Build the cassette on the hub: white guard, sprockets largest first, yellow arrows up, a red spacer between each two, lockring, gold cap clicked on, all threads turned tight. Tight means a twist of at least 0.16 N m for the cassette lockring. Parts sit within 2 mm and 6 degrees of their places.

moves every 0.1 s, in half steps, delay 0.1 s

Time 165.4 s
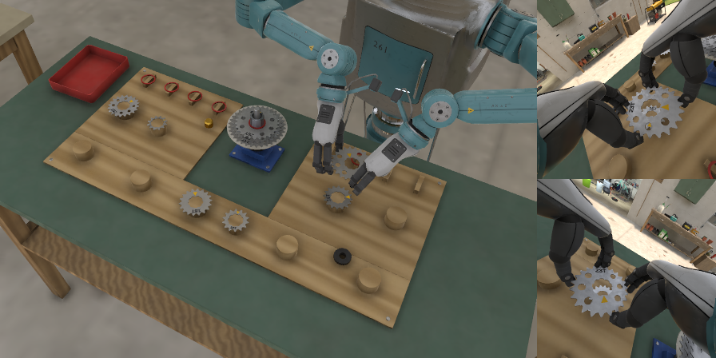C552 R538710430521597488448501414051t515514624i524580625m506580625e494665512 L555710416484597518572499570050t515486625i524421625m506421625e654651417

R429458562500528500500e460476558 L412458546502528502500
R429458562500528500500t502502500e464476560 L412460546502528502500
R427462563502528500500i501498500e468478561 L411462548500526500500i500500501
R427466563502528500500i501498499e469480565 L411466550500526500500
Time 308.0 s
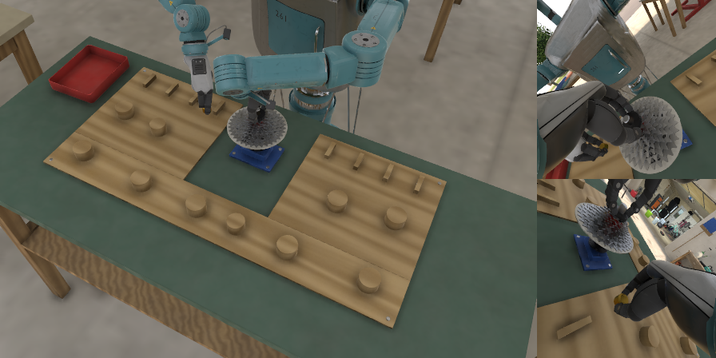C552 R463723484500600500513500401009t515530624i515563625m507545563e418652564 L496705460500600503466502406033t517477624i524429625m506428625e551661454

hold
L500498502498498498500t498491499m500504499
L500498502498496500500t499496500i500501500m500502500
L498500500498492500500t501500500i500499500m500499500
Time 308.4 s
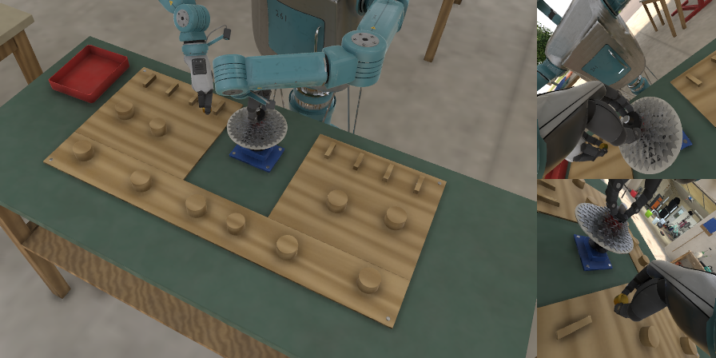C552 R463723484500600500513500401009t515530624i515563625m507545563e418652564 L496704460500600502467502406034t516478625i524429625m506428625e551661454

L498500500498484500500t500501500i500498500m500499500
L500500500498452500500t500502500i500498500m500498500e541498486
L502500500500418500500t500502500i500498500m500497500
L504500501500402500500t500502500i500497500e596498476
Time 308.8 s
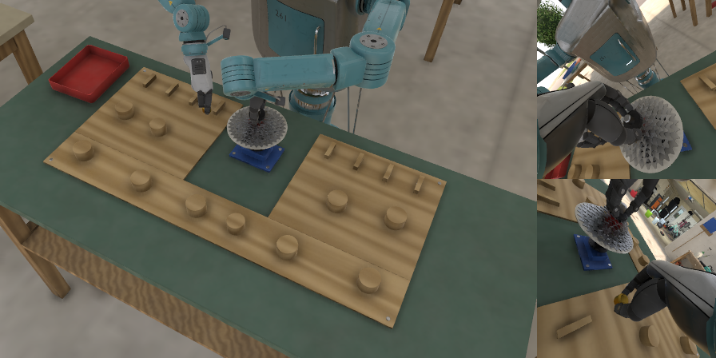C552 R463723484500600500513500401009t515530624i515563625m507545563e418652564 L496704460500600501500501400039t516480625i524427625m507426625e560661452

L502500500500398500500i500498500
L500498500500398500500t499502500e603488491
L502498500502398502500
L502500500502398502500i500499500e590474507
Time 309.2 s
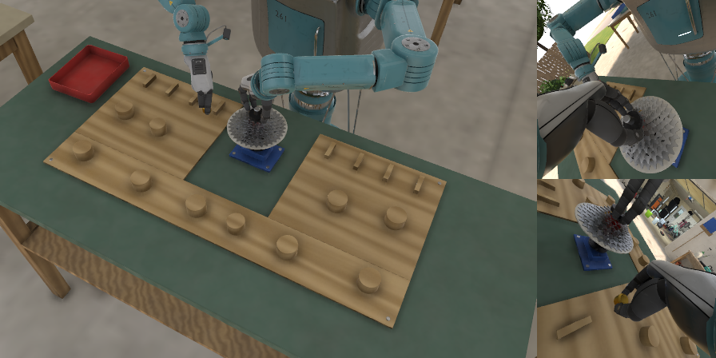C552 R463723484500600500513500401009t515530624i515563625m507545563e418653564 L496704460499600500568501427042t516482625i524425625m507424625e581658449

L500500500500400502500m500499500
L500500502500408502500e550452516
L500500502502418502500
L500498502500422502500
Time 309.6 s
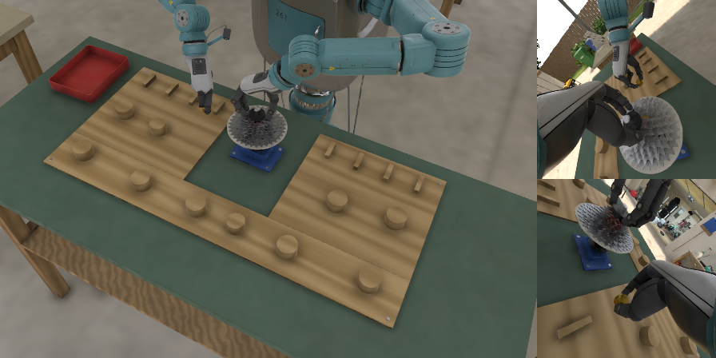C552 R463723484500600500513500401009t515530624i515563625m507545563e418652564 L496704460498600500599502486044t516482625i524424625m507423625e592649452

L502502502500422500500
L500500502500422500500e487482504
L498500500500416500500
L498498500500408502500t499498500i499501500m500501500
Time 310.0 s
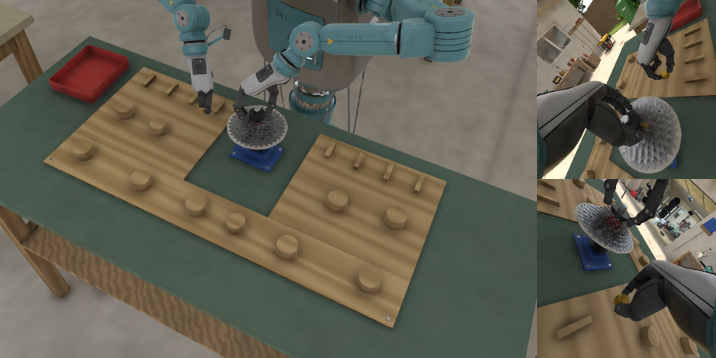C552 R463723484500600500513500401009t515530624i515563625m507545563e418653564 L496705460499600499590501544044t516482625i524424625m507423625e589644454

L498496500500402502500t499494500i499507500
L498498500500400500500i500510500m499500500
L498500500498426500500t500495500i500505500m500499500
L498502500498464500500t501498500i500500499m500501500
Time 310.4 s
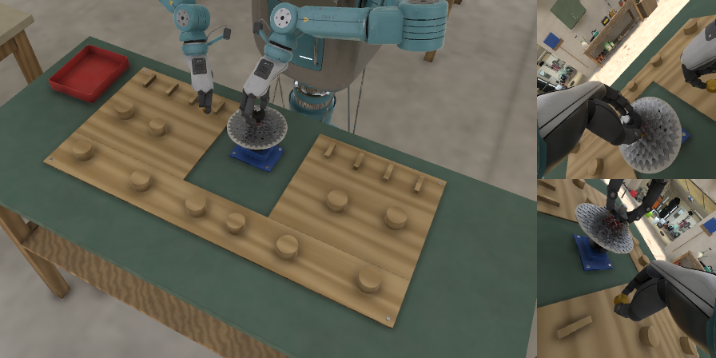C552 R463723484500600500513500401009t515530624i515563625m507545563e418652564 L496704460499600498549502587037t514479625i524430626m506424625e577640455

L500502500500488500500t502489498i499503499m500505499
L500500500500494500500t503482496i499507498m500509498
L500500500t503485497i499507499m500506499
Lt503485496i499508498m500505498
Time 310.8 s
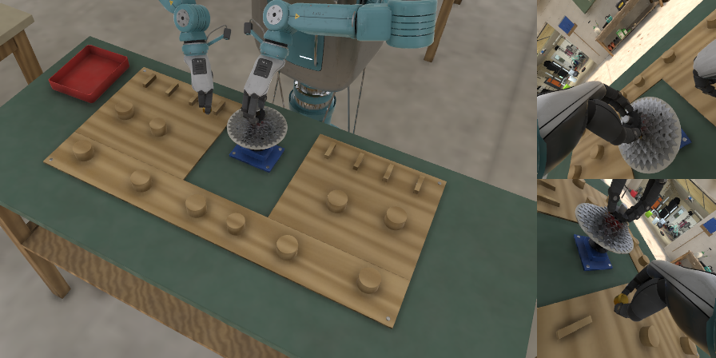C552 R463723484500600500513500401009t515530624i515563625m507545563e418652564 L496704460499600498539503592033t514477624i524429625m506428625e571639455

Lt503483495i499509498m500506498
Lt503485496i499508498m500505498
Lt502487497i499507499m500503499
L500500498500524500500t503484496i498508498m500505499
L500500498500558498500t503482496i498509498e559512491
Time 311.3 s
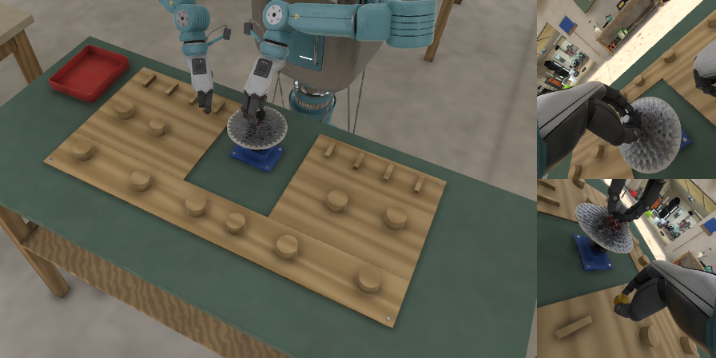C552 R463723484500600500513500401009t515530624i515563625m507545563e418652564 L496704460499600498541503591033t515477624i524430625m506428624e573640455

L500500498500578500500
L500500500502584500500
L500500500502584500500t500481495e566526496
L500500498500584500500t500482495
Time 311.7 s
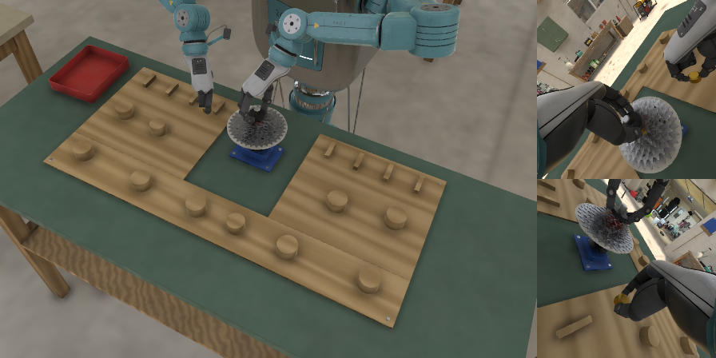C552 R463723484500600500513500401009t515530624i515563625m507545563e418652564 L496704460499600498578502562032t517476624i524429625m506428624e585643453

Rt503518494 L500500500500578502500
L498500500502568502500
L498500500502564500500
L498500500500562500500
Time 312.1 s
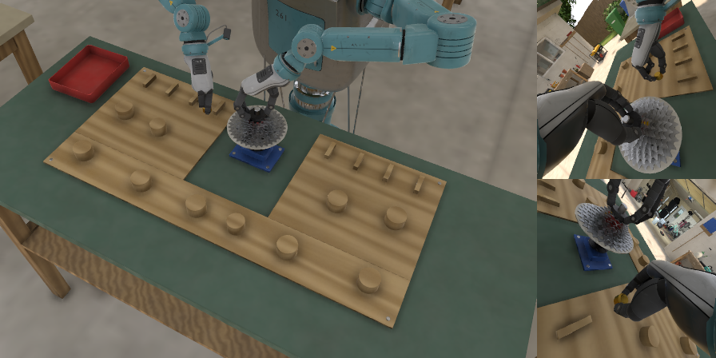C552 R463723484500600500513500401009t515531624i515563625m507545563e418652564 L496704460498600499599502510032t517476624i523429625m506429624e593648453

L498500500500562500500t497482495
L500500500500562500500
L500500502500552500500t493482495
L498500500500536500500
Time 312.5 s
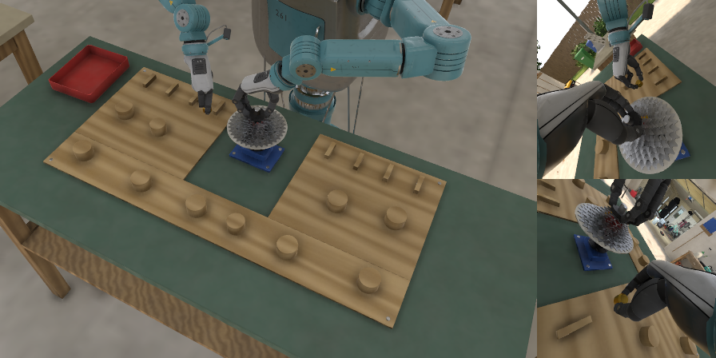C552 R463723484500600500513500401008t516531624i515563625m507545563e418652564 L496704460498600500594502466031t521476624i523430625m506429624e590655451

L496500497500526498500t491484495m500505498e482504497
L496500497500522498500t490484495
L500500500500494500500
Lt488484495i500508498m501505499
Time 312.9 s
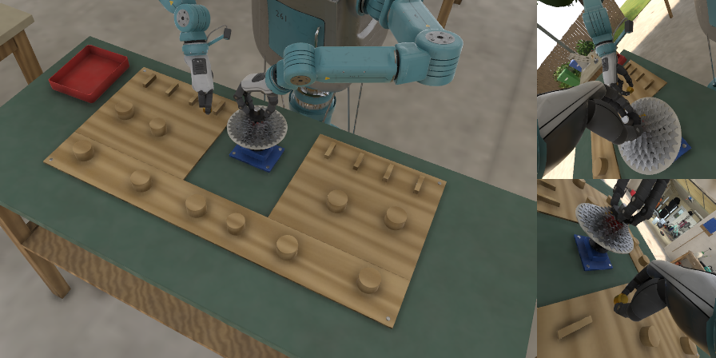C552 R463723484500600500513500401008t516531624i515563625m507545563e418653564 L497704460498600501585502447030t522475624i523430625m505429624e587657450

hold
hold
hold
L500500500500500500500
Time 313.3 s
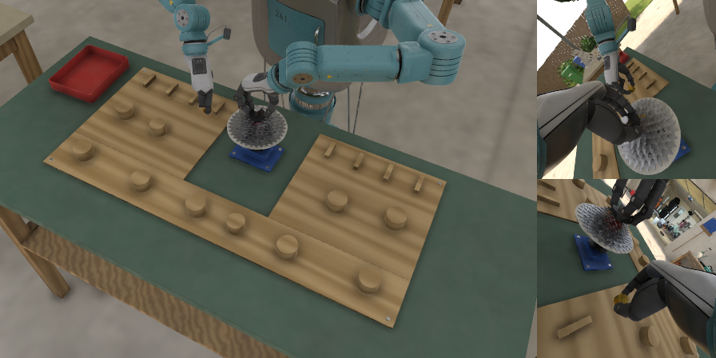C552 R463723484500600500513500401008t516531624i515563625m507545563e418653564 L497704461498600501588502453031t519475624i524431625m506428624e589656450

Lt489484495
hold
hold
Lt495489497i499505499m501505499
